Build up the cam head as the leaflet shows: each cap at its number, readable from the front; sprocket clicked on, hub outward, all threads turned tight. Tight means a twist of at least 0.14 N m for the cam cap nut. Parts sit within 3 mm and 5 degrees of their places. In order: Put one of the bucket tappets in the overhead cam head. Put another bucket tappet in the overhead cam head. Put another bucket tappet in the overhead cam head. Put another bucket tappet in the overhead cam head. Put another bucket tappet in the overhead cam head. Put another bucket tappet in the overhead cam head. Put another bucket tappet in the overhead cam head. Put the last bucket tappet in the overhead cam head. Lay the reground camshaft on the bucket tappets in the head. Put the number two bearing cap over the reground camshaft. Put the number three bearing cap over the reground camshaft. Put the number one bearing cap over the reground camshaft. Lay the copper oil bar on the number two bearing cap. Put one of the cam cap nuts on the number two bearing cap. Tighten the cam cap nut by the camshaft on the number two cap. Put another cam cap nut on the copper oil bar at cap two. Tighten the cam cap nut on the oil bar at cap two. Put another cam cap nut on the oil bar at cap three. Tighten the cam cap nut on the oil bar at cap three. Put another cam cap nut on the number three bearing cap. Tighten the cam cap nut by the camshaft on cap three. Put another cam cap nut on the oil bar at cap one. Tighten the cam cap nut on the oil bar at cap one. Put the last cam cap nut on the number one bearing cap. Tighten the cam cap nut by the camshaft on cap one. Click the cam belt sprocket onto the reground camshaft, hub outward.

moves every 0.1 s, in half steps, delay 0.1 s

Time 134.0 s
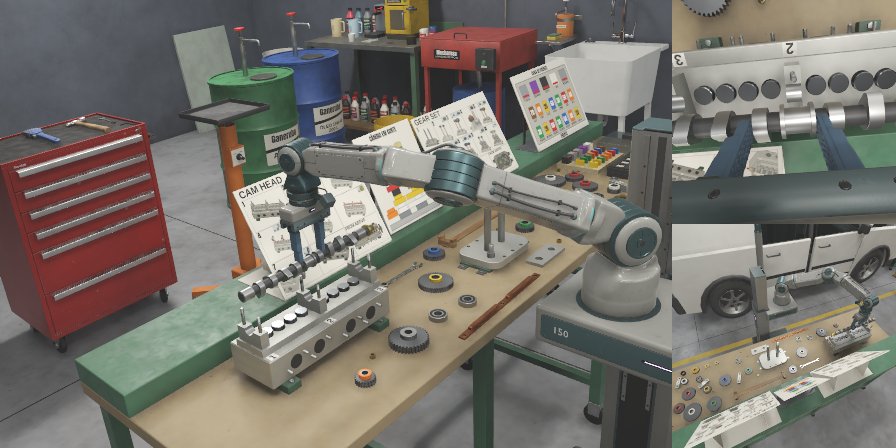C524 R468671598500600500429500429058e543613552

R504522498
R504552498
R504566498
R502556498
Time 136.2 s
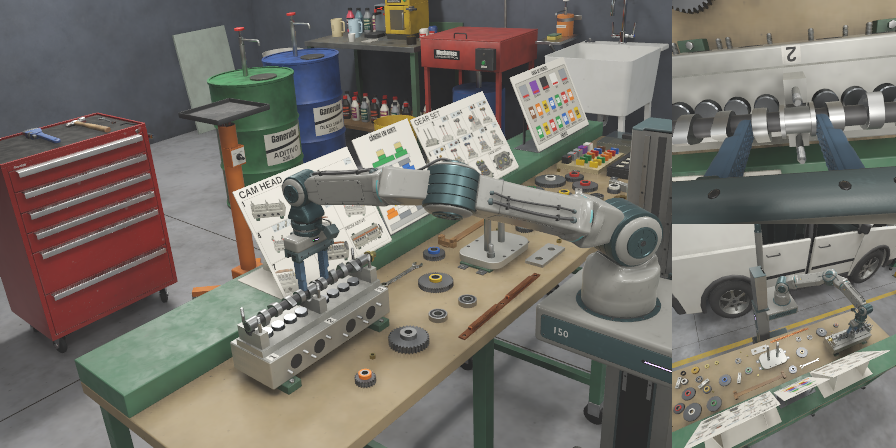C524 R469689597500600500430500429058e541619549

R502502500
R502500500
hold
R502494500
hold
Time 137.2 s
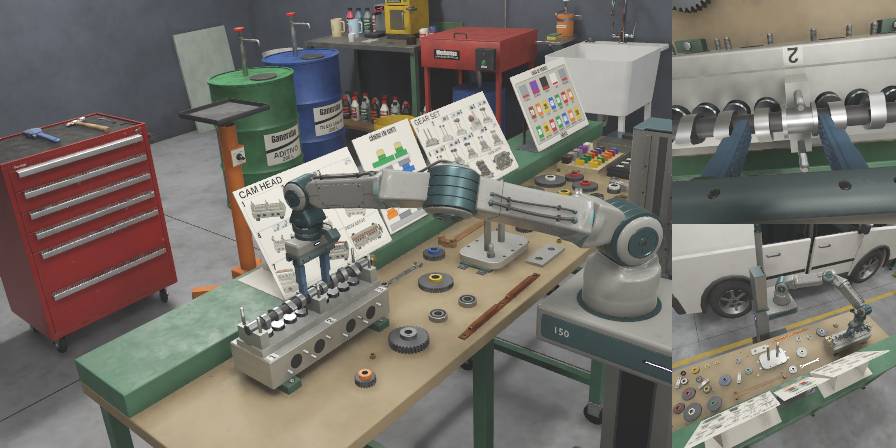C524 R469690598500600500430500429062e541619549

hold
R500500498
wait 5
R498502500
hold
hold
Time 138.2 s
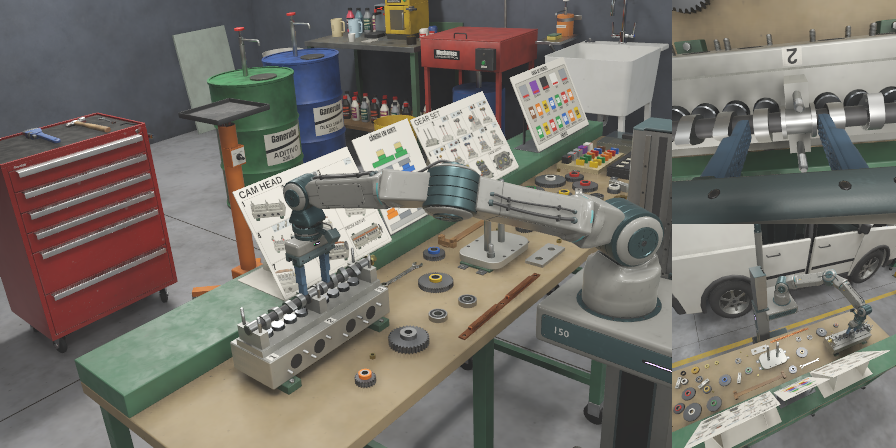C524 R469691597500600500430500429062e541620549

hold
R502472502
R510448505500498500503
R532438522500494500500
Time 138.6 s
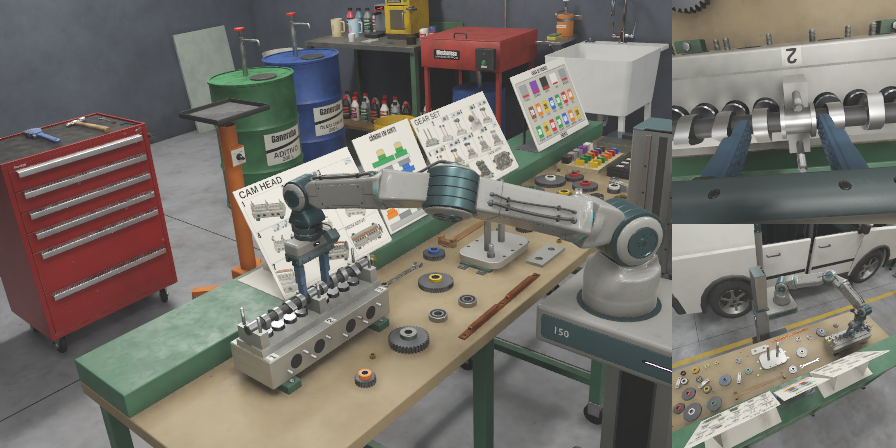C524 R469687598500600500430500429062e542617550

R558448538500490500503e525450493
R582462557500484500500e529444491
R599474567500480500503e532442497
R605482572500478500500e533442508
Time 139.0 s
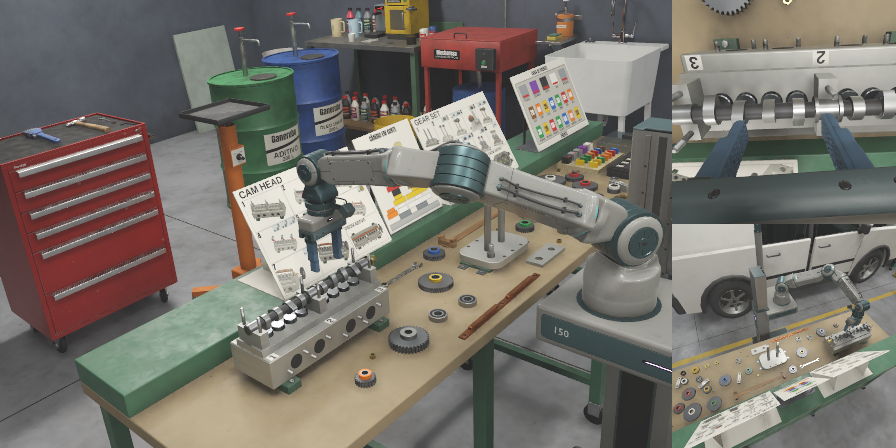C524 R482678607500600500436500423071e548605549

R607484574500478500503e533446516
R607484574500478500500e532450524
R607484574500480498504e531454528
R605484574500480498500e531456533
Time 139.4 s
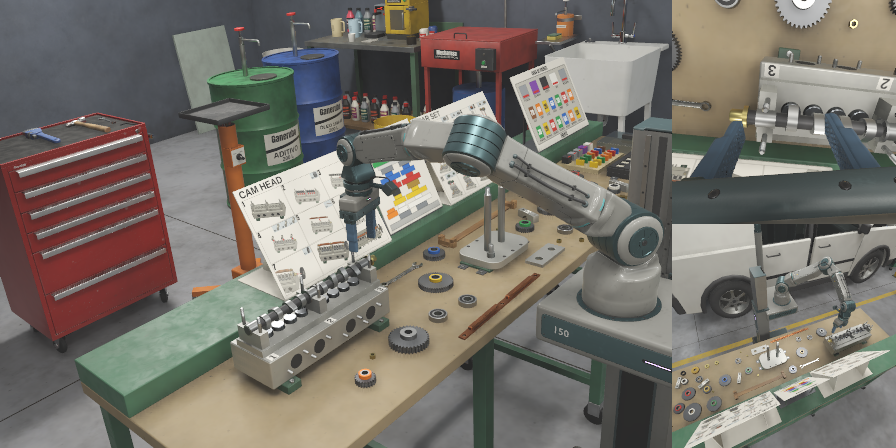C524 R504675622499600500450500414078e555595553

R605484574500480500503e530458537
R607484572500478500500e532462540
R607484572500478498503
R603484569500480498500
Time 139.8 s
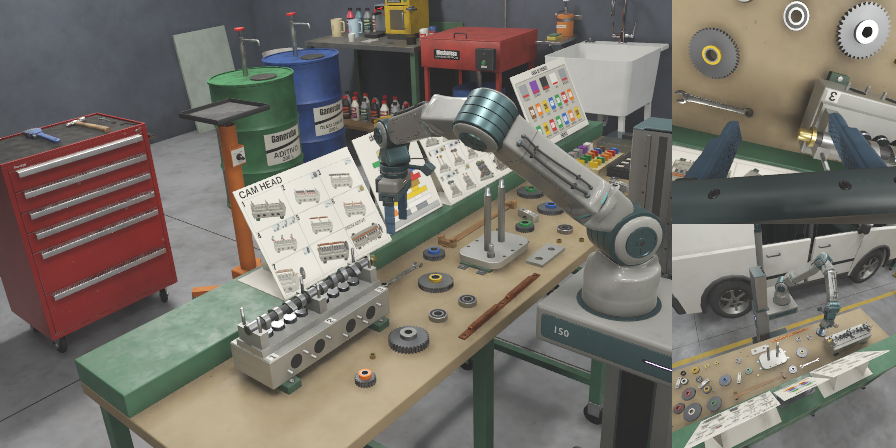C524 R526672637499600500464499407084e562586562

R597484567502480500500
R581488553502484500500e524480537
R558492538500488498500
R526496519
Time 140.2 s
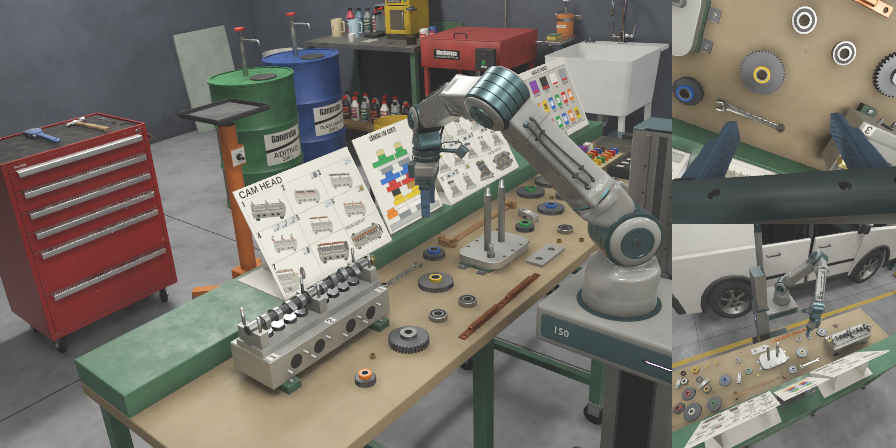C524 R545669650499600500476500403084e567581570

R507498507
hold
hold
hold
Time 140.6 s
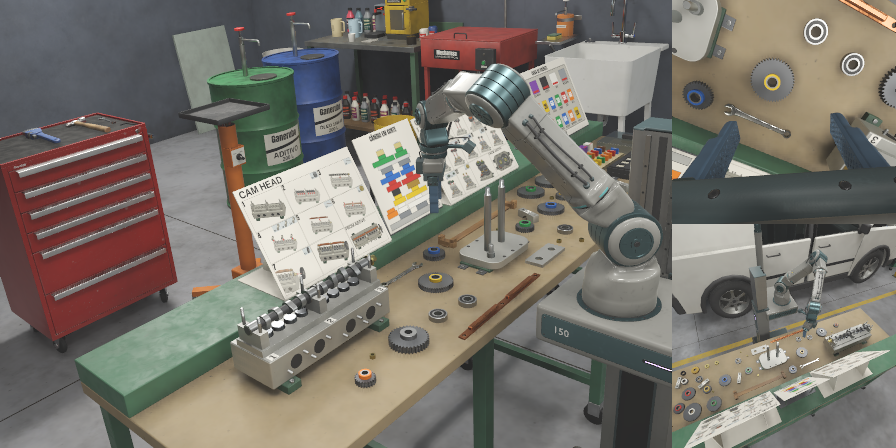C524 R547668651500600500478500403084e567581571

B495500500
B487500500
B478500500
B469500500
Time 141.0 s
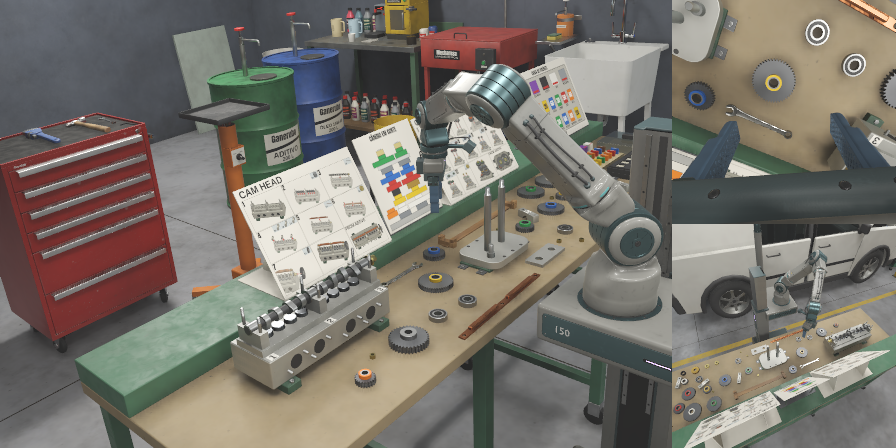C524 R549669653501600500478500403084e570581574

B460500500
B452500500
B445500500
B439500500
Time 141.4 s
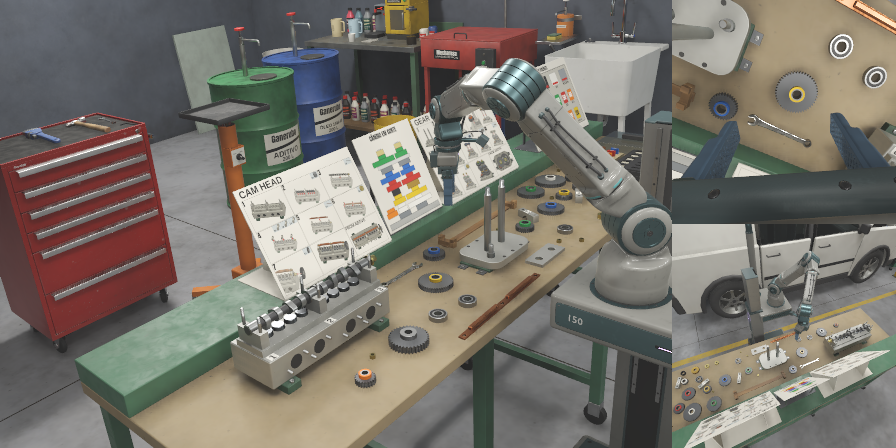C524 R561669666501600500478500403084e584581587

B435500500
B431500500
B428500500
B427500500
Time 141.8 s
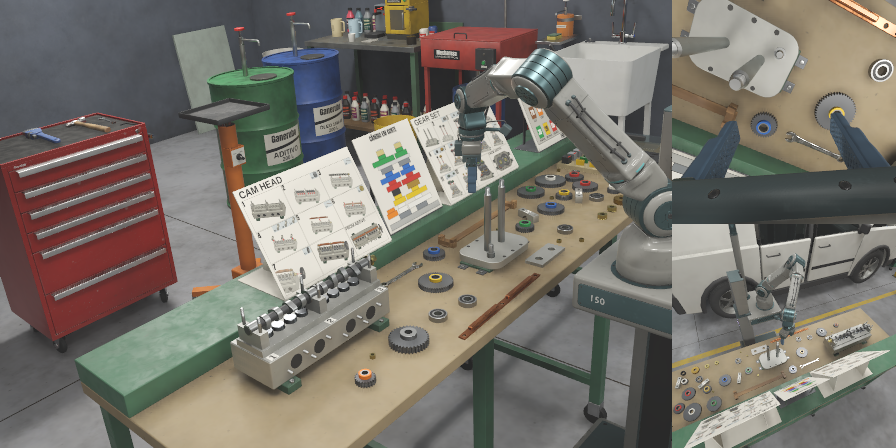C524 R580669685501600500478500403084e604581607

B427500500
B429500500
B431500500
B435500500
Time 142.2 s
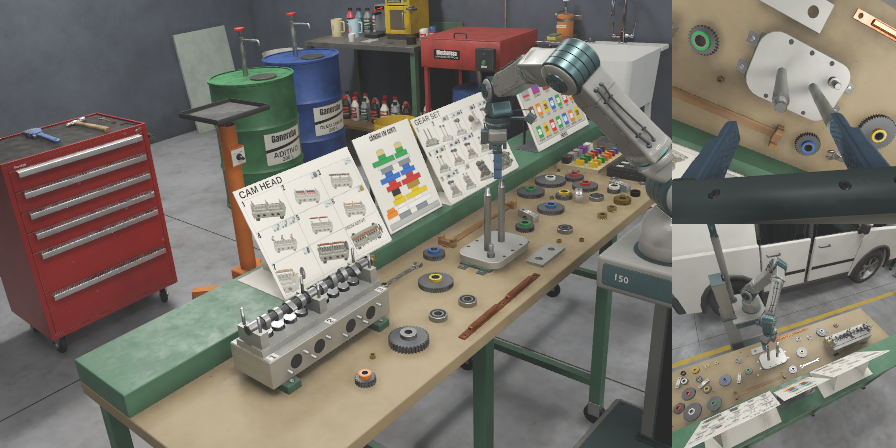C524 R602669707500600500478500403084e625581629

B439500501
B445500501
B452500500
B461500500
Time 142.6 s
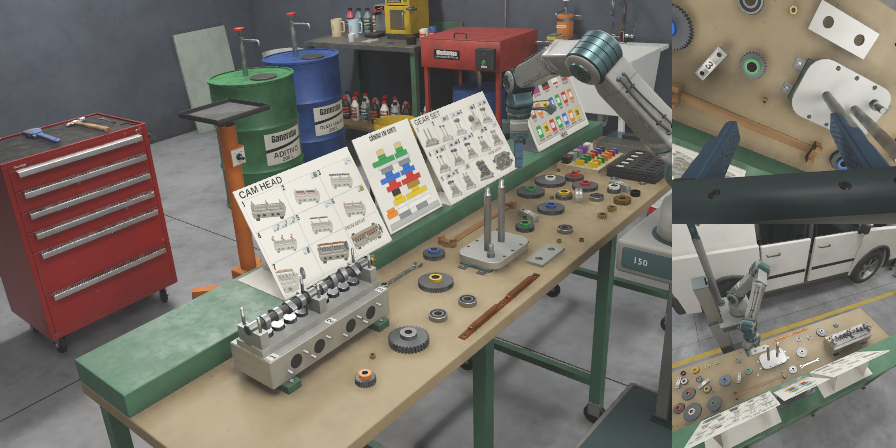C524 R619668724500600500478500403084e641581645

B469500500
B478500500
B487500500
hold
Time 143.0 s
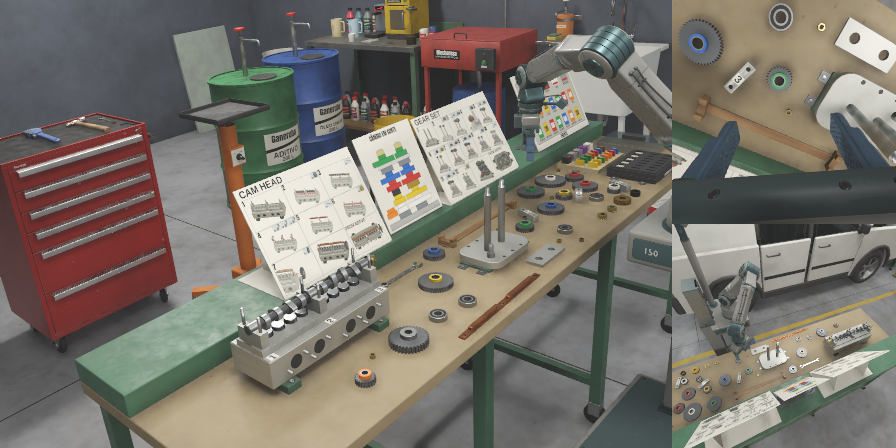C524 R628668733500600500478500403084e649581652

hold
hold
hold
hold
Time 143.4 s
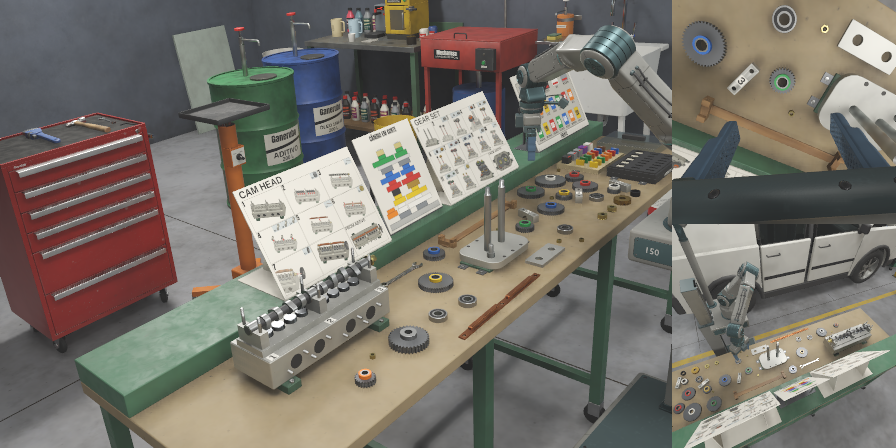C524 R628669733500600500478500403084e649581652

hold
R523512514500496500500
R551524534500490500500
R579538555500484500500
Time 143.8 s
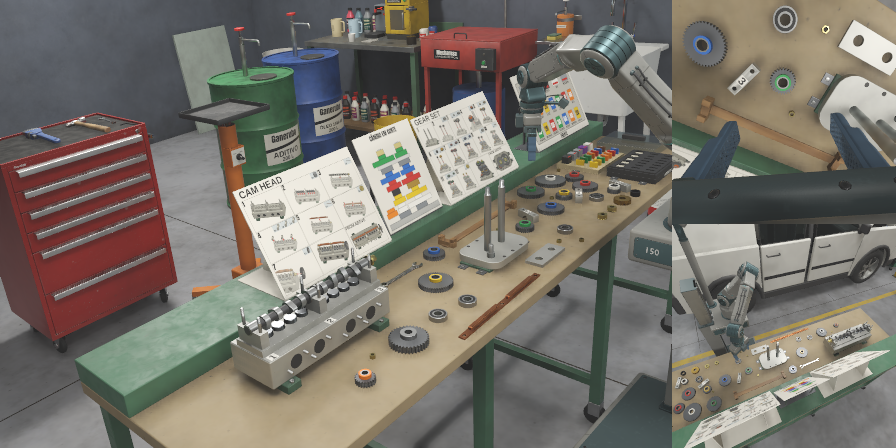C524 R631670734501600500480500402084e649581655

R594544564500480500500e511506568
R603548569500480500500e512510576
R605550570500480500500e515514582
R605550572502478502500e521518587
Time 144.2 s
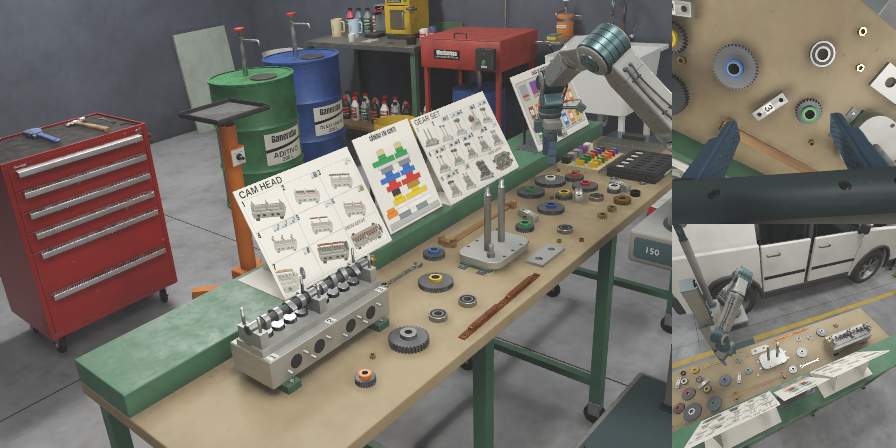C524 R650679748501600500493500400084e652583671

R603550571502478500500
R605550570502480500500
R603550569500480500500
R605548570500478500500e540534593
